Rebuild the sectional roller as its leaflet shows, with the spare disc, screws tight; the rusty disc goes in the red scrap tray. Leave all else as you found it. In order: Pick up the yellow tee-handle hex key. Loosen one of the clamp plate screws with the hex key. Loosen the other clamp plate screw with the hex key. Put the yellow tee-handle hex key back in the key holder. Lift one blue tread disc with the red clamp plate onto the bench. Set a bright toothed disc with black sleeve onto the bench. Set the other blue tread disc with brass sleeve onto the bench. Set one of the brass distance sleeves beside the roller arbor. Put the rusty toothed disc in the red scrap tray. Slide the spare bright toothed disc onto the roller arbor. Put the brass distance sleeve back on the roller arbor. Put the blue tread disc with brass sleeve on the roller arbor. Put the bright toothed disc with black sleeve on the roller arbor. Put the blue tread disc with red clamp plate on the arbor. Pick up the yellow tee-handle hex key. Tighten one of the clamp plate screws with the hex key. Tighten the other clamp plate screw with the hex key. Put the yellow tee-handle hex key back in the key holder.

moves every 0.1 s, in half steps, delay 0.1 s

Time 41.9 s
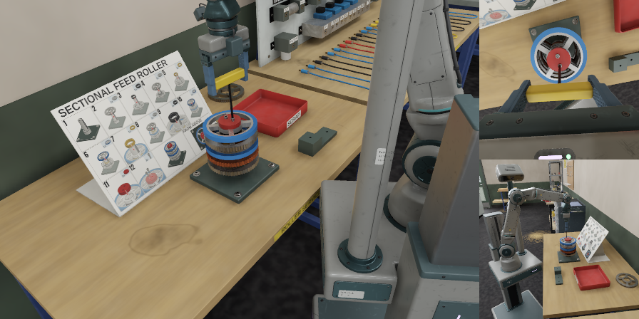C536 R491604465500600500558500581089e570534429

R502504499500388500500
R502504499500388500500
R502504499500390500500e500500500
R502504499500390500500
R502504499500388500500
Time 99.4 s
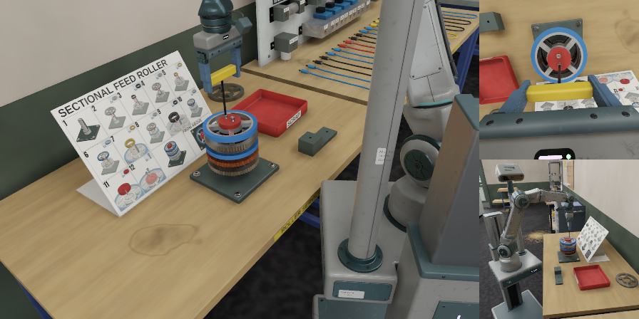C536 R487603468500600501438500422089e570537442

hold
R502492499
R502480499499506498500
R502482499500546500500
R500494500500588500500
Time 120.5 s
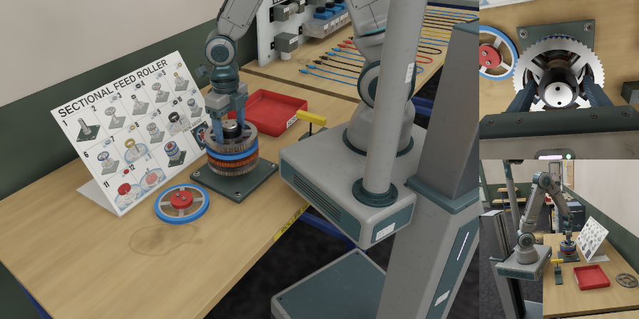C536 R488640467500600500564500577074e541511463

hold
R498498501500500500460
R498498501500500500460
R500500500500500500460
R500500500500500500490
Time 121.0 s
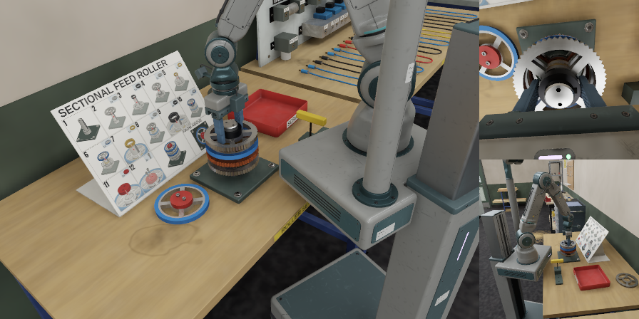C536 R488640467500600500564500577061e541511463

R500500500500500500490
R500500500500500500490
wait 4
R500492500
R500482500
R500466500
R500452500
R500446500
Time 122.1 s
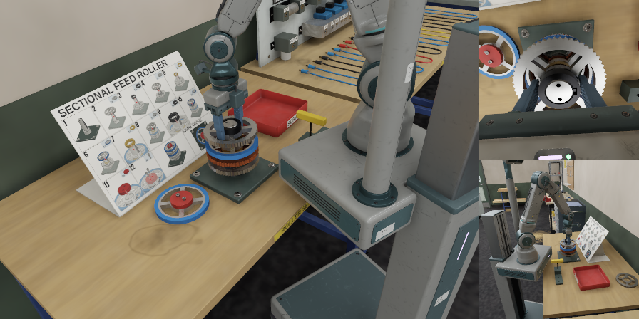C536 R488634467500600500564500577061e545510462

R500440500
R498442497
R495446489
R490458476
R483468461
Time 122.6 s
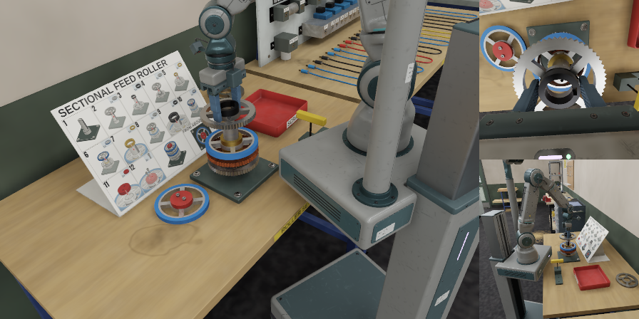C536 R487621464500600500564500577061e554507458

R475482440
R465494421
R460508409
R459518408
R461524407
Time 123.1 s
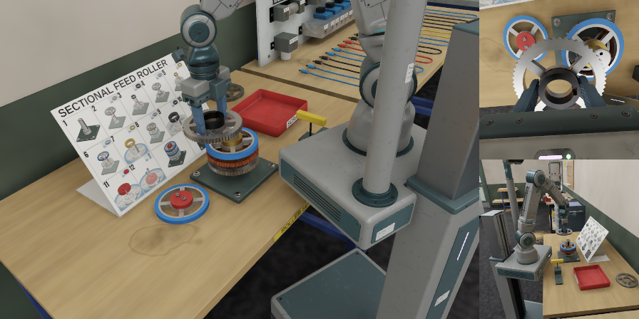C536 R477622443501600500564499577061e545509455

R460524405
R460526405
R462530408
R462538413
R463546414
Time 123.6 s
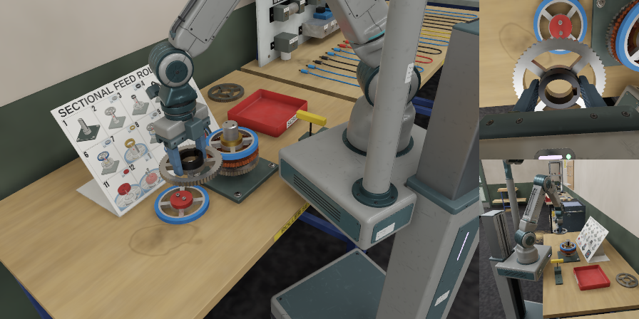C536 R465632418501600500564499577061e527518447

R466556422
R470566429
R476576442
R480584453
R487588471
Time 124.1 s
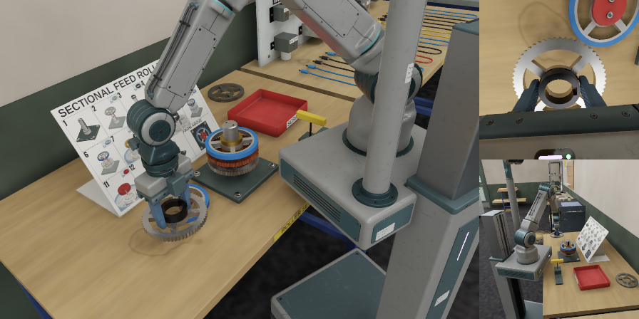C536 R457653400500600500564500577061e510534435

R491588482
R496568493
R500546500
R502526503
R502516503
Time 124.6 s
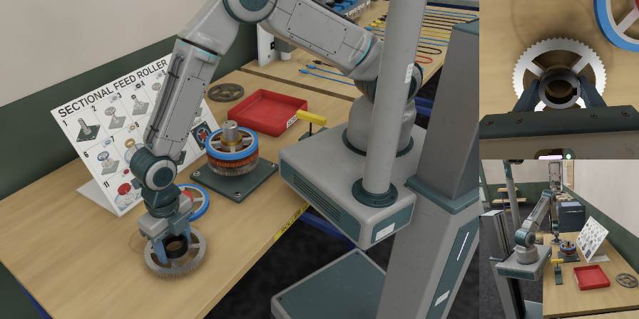C536 R456671397500600500564500577061e502545430

R501506502
hold
hold
R500498500
R500502500500500500513
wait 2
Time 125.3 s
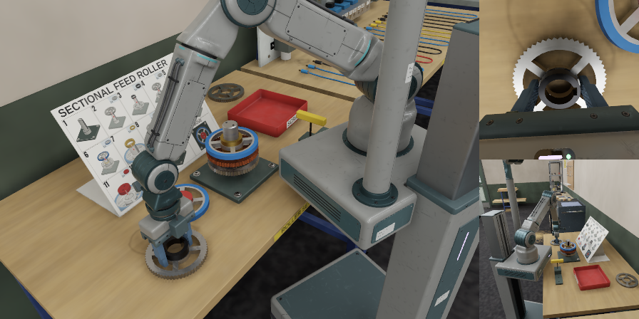C536 R456672397500600500564500577074e502545430

hold
R501496502
R501476502
R501450502
R501422506
R507406515
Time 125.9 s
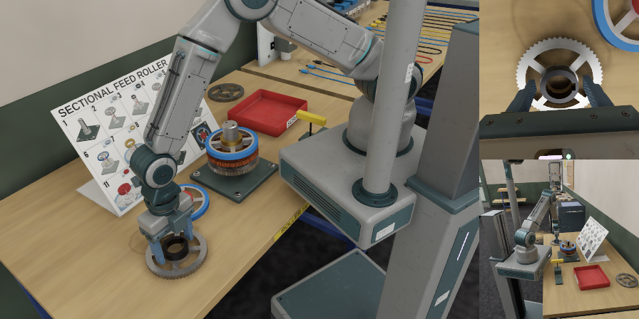C536 R456664398500600500564500577074e506539432

R513404529
R521412546
R527424563
R532434574
R536444581
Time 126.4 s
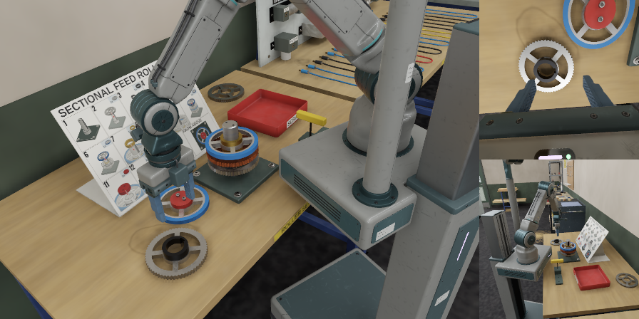C536 R461641409500600500564500577074e521523443

R538454587
R539464589
R540468591
R542472591
R541474592
